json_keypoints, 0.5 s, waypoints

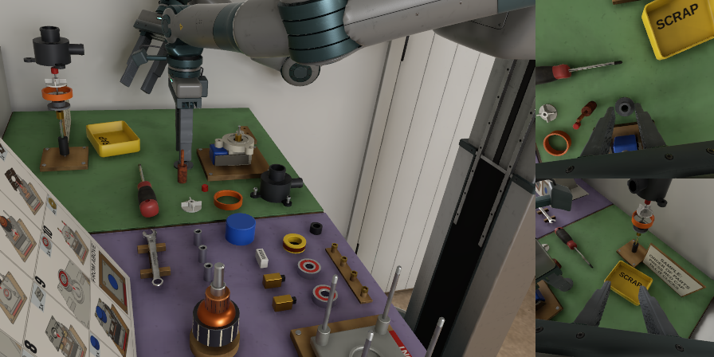R 674 -343 134, 47 40 -78, 64 -77 0, 54. L 592 -191 38, 0 0 -100, 0 -100 0, 38. Base. Camera 734 712 484, -31 -82 -48, -95 30 10
{"right": {"points": [617.2, -391.4, 228.0, 650.4, -315.3, 133.9, 697.7, -371.7, 133.7]}, "left": {"points": [591.7, -192.0, 158.1, 591.7, -220.3, 37.9, 591.5, -162.5, 38.2]}, "base": [0.0, 0.0, 0.000]}

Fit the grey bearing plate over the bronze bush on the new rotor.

{"right": {"points": [617.4, -391.6, 227.8, 650.6, -315.5, 133.7, 697.9, -371.8, 133.6]}, "left": {"points": [591.7, -192.5, 136.8, 591.8, -221.1, 16.7, 591.6, -163.3, 16.9]}, "base": [0.1, -0.1, 0.000]}
